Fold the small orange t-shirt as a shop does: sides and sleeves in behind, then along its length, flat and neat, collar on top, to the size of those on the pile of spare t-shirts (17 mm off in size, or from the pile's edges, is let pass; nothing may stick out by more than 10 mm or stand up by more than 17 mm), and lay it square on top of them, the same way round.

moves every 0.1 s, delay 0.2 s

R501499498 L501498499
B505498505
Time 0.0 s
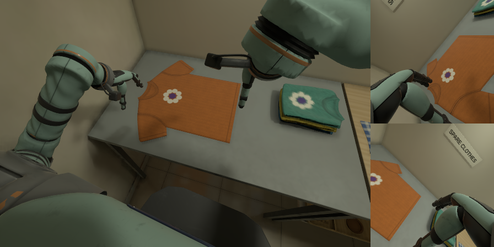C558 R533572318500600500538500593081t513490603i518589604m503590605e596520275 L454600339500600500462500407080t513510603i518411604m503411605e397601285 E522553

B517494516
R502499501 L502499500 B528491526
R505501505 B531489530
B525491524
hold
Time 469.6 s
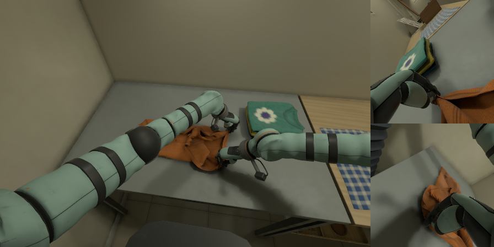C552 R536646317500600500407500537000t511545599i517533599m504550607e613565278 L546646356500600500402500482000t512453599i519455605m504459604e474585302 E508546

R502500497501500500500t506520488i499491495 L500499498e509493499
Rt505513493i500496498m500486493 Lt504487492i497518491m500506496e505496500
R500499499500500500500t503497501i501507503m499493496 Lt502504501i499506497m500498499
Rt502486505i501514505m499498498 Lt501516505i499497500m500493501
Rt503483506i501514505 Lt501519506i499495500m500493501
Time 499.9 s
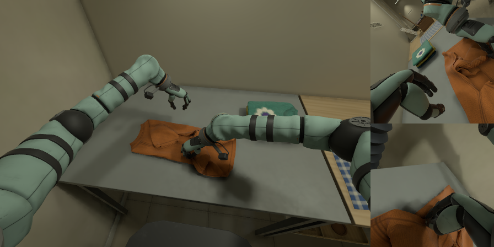C552 R505646325500600500400500503000t513542601i518546604m503546603e586572295 L493624370500600500400500496026t512480604i518441605m503441605e430581310 E508546

Rt505521486m501493497
Ri499482490
Rt501489505i500504502m501502502
Rt501492505i500501502m501499502
hold
Rt501497503i500496500m500497501
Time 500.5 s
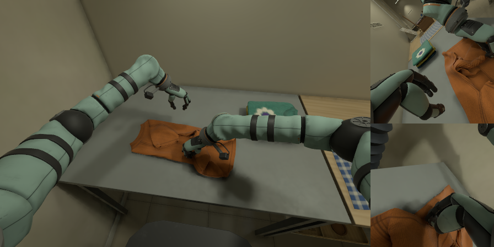C552 R505646325500600500400500503000t512543601i518546604m503544604e586571295 L493624370500600500400500496026t512480604i518441605m503441605e430581310 E508546

Rt501499502i500494499m500496500
R501495498m500495500
R502491498500501500500t501500501i499493499m500495500
R504487497i499493498
R505484496500501500500
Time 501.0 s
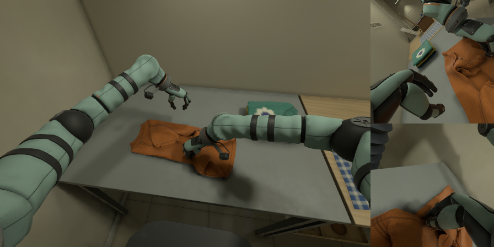C552 R505644325500600500400500503000t512541604i519546606m503541606e587570295 L493624370500600500400500496026t512480604i518441605m503441605e430581310 E508546

R506483497500502500500t502512496i498491497m501494497
R504484497t504526488i497482492m501490494
R503488497500501500500t507537477i496474485m502486490
R502492498t501498500i500497499m500502498
Rt500494501m499503499
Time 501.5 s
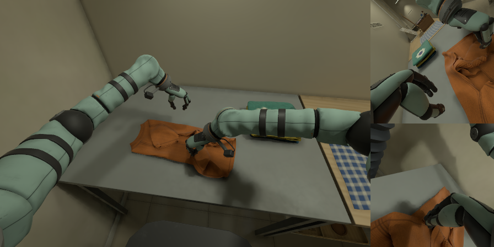C552 R508637324500600500400500506000t512542604i518544606m504539606e591564294 L492624370500600500400500496026t512480604i518441605m503441605e430581311 E508546

Ri499500500
Rt502506497i498491497m500497499
R500498498t502510495i498488495m501496498
Rt501504497i499492497m500498499
Rt500497500i500498499m500501500
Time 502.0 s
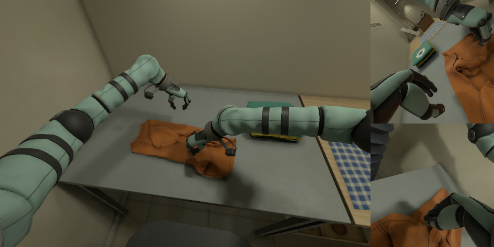C552 R508636324500600500400500506000t512542603i519544606m503540605e591564294 L493624370500600500400500496026t512480604i518441605m503441605e430581310 E508546

Rt500497500
Rt500499500
R500499499t500498500
R499499499500500501500t499495500i500500501m499504501
R498499500500499501500t499490501i501505501m499507501
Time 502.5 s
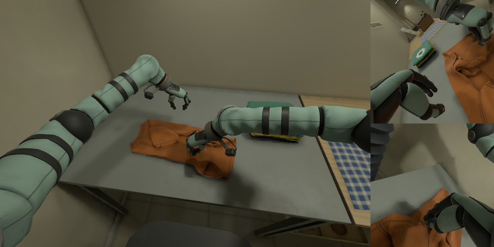C552 R508636324500600500400500506000t512540602i519544606m503540605e591564294 L492624370500600500400500496026t512480604i518441605m503441605e430581310 E508546

R497499501500499501500t499486501i502510501m499511501
R497499501500499502500t499489501i501508501m500507501
R497500500500498503500t500489501i499511500m501509501
R496501500500498503500t500496501i499505499m501503500
R497502500500498503500t501493501i499508499m500507500
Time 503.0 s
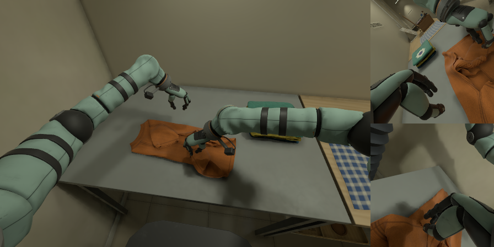C552 R506636325497600500400497504011t511527603i520551608m503551606e591567294 L493624370500600500400500496026t512480604i518441605m503441605e430581310 E508546

R497503500501498503500t501498501i499503499m500502500
R498504500501498502500t501493500i499507499m500507500
R499504500500498502500t501498500i499503499m500503499
R500505499500499502500t501493500i499507499m501508499
R500507499500500502500t501494501i500506500m501507500
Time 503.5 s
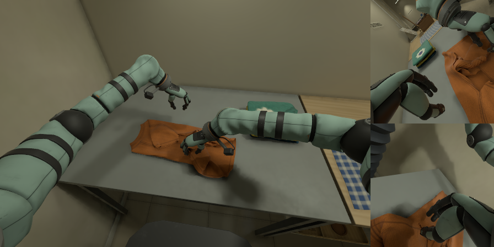C552 R505639326492600500400492500026t512520604i518559606m503558606e590572293 L493624370500600500400500496026t512480604i518441605m503441605e430581310 E508546

R500509499t500494500
R500510498t500497500m500503500
R500510499501500501500
R500508499
R500505499
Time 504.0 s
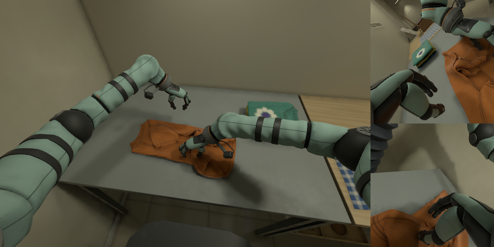C552 R505644326490599500401490500038t513514604i518564606m504565605e589577291 L492624370500600500400500496026t512480604i518441605m503441605e430581310 E508546

hold
R500500499
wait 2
R501499499t500502500i500498500m500498500
R502499499t500507499i500495499
R503500498t501520496i499487497m500494499
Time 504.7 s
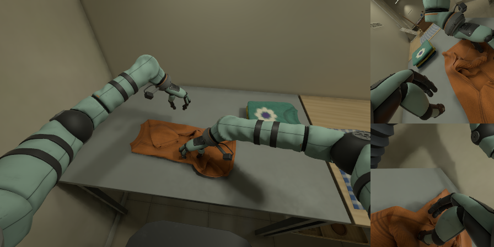C552 R505646326490599500401490500038t513514604i518564606m504565605e589578291 L492624370500600500400500496026t512480604i518441605m503441605e430581311 E508546

R503500498t503532489i499479494m500489497
R503499499t504534485i499477492m500487496
Rt503525488i500482494m500488497
R502498499t502515493i500487495
R503498499t502512495i499488496m500496500
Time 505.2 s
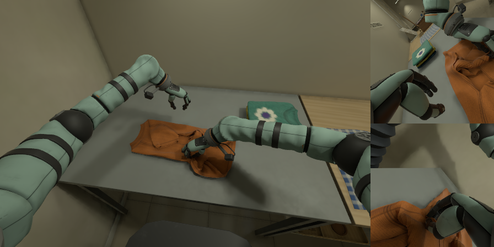C552 R506646326489599500401489500000t514539598i518549602m504552602e590579290 L492624370500600500400500496026t512480604i518441605m503441605e430581311 E508546

R503498499500499500500t501509497i498488496m500497500
R502499499t501506498i498490497
R502499499t501505499i499490497m500498501
R503498499t501507498i499489496m500497500
R503498499500500501500t501509497i499487496
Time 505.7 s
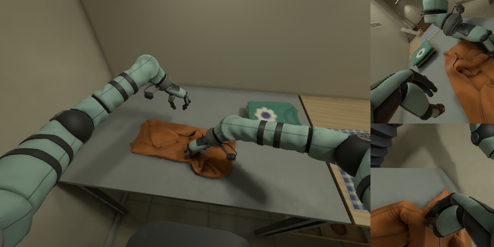C552 R508646326489599500401489499000t513539600i518549604m503549603e591579290 L492624370500600500400500496026t512480604i518441605m503441605e430581311 E508546

R502498498t502513494i499484494m500495498
R502498498t503520489i498479491m501492497
R502498499t504522487i498478489m501492497
R503498499t504524485i498477488m501492496
R503498499500500501500t504525485m500491496
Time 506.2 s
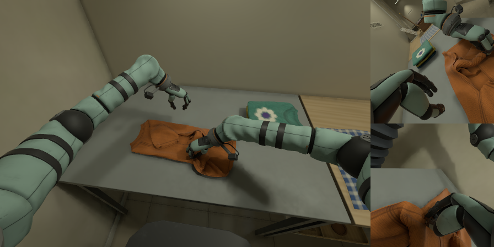C552 R509646326488599500401488499000t514540601i519548605m504547603e592579289 L492624370500600500400500496026t512480604i518441605m503441605e430581311 E508546

Rt504525484i497476487
hold
Ri498475487m501490495
Rt504525484
hold
hold
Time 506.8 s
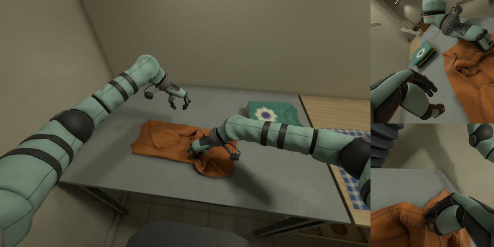C552 R510646326488599500401488499000t514540601i518548605m504546604e593579288 L492624370500600500400500496026t512480604i518441605m503441605e430581311 E508546

R501495498500501499500e500493503
R502491498500502498500
R503486497500503497500
R504482496500503497500
R504482496500503497500
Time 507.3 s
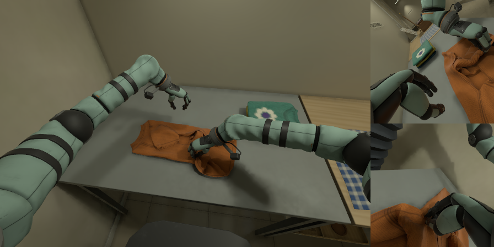C552 R510643325490600500401490502000t514540601i519548605m504546604e594574290 L492624370500600500400500496026t512480604i518441605m503441605e430581310 E508546

R503484497500503497500
R503488498500502498500t504526483
R502492498500501499500
R501495498500501499500
hold
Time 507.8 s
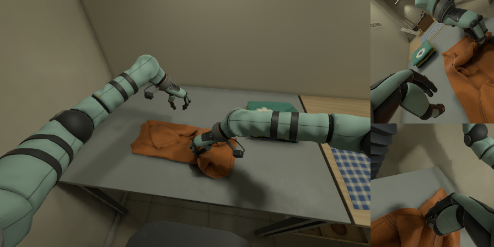C552 R512636324494600501400494506000t514540601i519548605m504546604e597567291 L492624370500600500400500496026t512480604i518441605m503441605e430581311 E508546

hold
Ri497475486
hold
hold
hold
R499499499
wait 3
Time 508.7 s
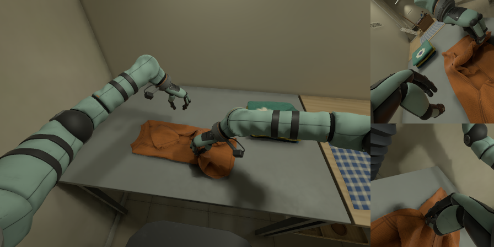C552 R512636324495600501400495507000t514540601i519548605m504546604e596566291 L492624370500600500400500496026t512480604i518441605m503441605e430581311 E508546

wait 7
R502497498
R505495497500501499500
R508492496500502499500
R511491495500502499500
R514491494499502498500
R516492493499503497500
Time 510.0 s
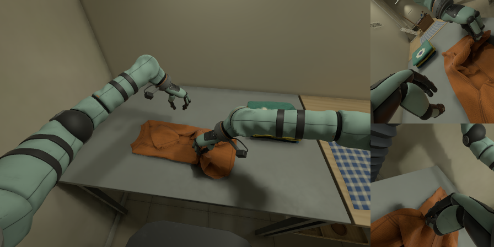C552 R516633323496600501400496509000t514540601i519548605m504546604e600563290 L493624370500600500400500496026t512480604i518441605m503441605e430581310 E508546

R516494493500503498500
R516496493500503498500
R517499492499503499500e511493493
R518501492499503500500e512496491
R518503492500503500500
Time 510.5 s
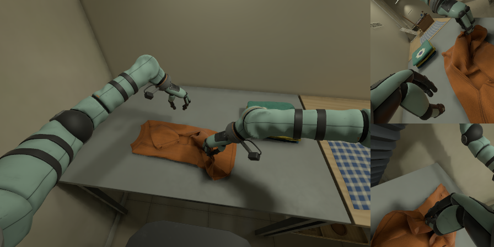C552 R525631320500600500401500515000t514540601i519548605m504546604e607558286 L492624370500600500400500496026t512480604i518441605m503441605e430581311 E508546

R517505492500503500500
R516506491500503499500
R516507492500503499500
R515508492500503500500
R514509493500503500500
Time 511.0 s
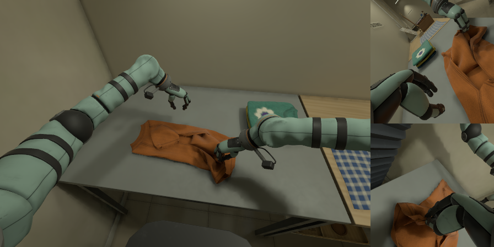C552 R534635316500600500402500521000t514540601i519548605m504546604e613558280 L492624370500600500400500496026t512480604i518441605m503441605e430581311 E508546

R512510493500503500500
R510510494500503500500
R509509495
R507508496500502500500
R504506497
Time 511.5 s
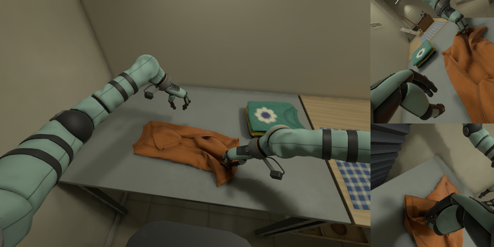C552 R541641313500600500403500525000t514540601i519548605m504546604e617561275 L492624370500600500400500496026t512480604i518441605m503441605e430581311 E508546

R502503498
R500501498
hold
hold
hold
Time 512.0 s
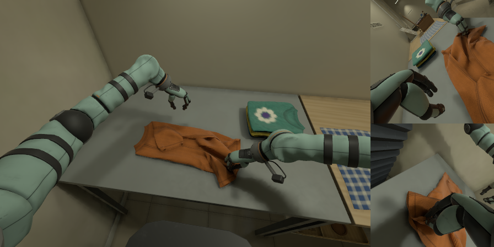C552 R542643312500600500404500527000t514540601i519548605m504546604e618562274 L492624370500600500400500496026t512480604i518441605m503441605e430581311 E508546

R500498499
hold
L502498498
L506498496500501500500
L510499494500502500500
L514499493500503500500
R499499498 L518498492500503500500
L520498490500504500500
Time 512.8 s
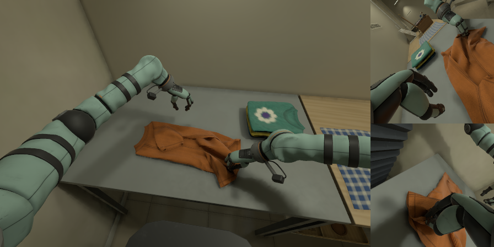C552 R543643312500600500404500527000t514540601i519548605m504546604e618562274 L497624368500600500400500499026t512480604i518441605m503441605e432582311 E508546

R500499498 L521499489500504500500
R500499497 L520499489500504500500i500499500
L520499488500504499500i500501500
L520499488500504499500
R499498498m500490495 L520499488500504500500i500501500
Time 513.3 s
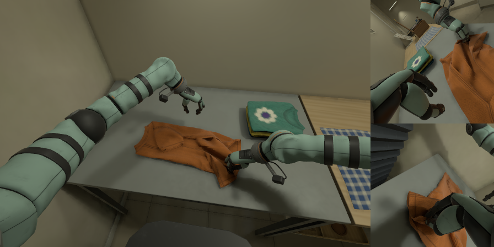C552 R543643312500600500404500527000t514540601i519548605m504546604e618562274 L508624363500600500400500506026t512480604i518441605m503441605e439582311 E508546

L519500488500504500500m500501500
R499499498 L519500487500504500500t500497500i500501500m500502500
R499499498 L519500487500504500500t500500501i500500501m500501500
R499499497 L518500488501504499500
L518500487501504499500t500501500i499500500
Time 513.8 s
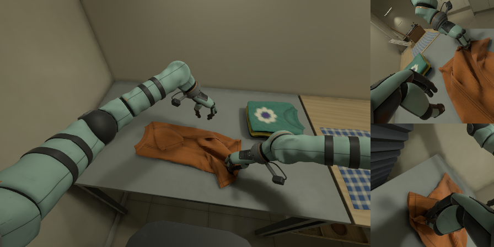C552 R542643311500600500404500527000t514540601i519548605m505546604e618562273 L519625357499600500401499514023t513478604i518442605m503443605e446582311 E508546

L519500485500504500500i500500499
L520501484500504500500t500499500i500501500
R500499498 L521502483500504500500
L521503482500504500500t500499500i500501500m500501500
R499498498 L520504482500504499500
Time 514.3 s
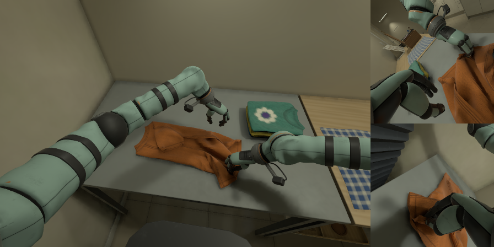C552 R543644311500600500404500527000t514540601i519548605m505546604e618562273 L531626349500600500402500522024t512479605i518443606m503442605e453583310 E508546

R499498498 L519505482500504499500
R499499498 L517506483500504500500
R499499498 L515507485500504500500t500499500
L511508488500505500500
R499498498 L507509491500504500500
